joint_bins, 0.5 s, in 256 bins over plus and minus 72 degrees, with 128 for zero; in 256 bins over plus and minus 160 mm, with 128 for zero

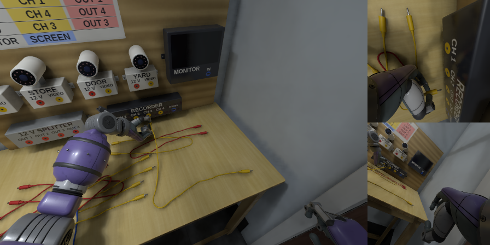R joints -31 6 34 142 80 -26 -51, 287 -300 81, 57 5 -82, 82 7 57, 18, tips 17 24 106, 17 70 108, 6 43 75, -10 40 66. L joints 57 17 -12 79 50 -67 142, 665 134 66, 71 -69 -10, 8 -7 99, 1, tips 18 -34 106, 19 -56 108, 6 -45 63, -10 -43 56. Torso joints 408. Base. Head 0 43. Camera 178 0 514, 74 0 -68, 0 -100 0

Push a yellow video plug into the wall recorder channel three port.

128 128 128 128 128 128 128 47 128 128 128 128 128 128 128 128 128 128 128 128 134 127 128 120 129 128 126 0 128 126 126 128 130 127 128 128 128 128 128 128 128 128 128 128 128 128
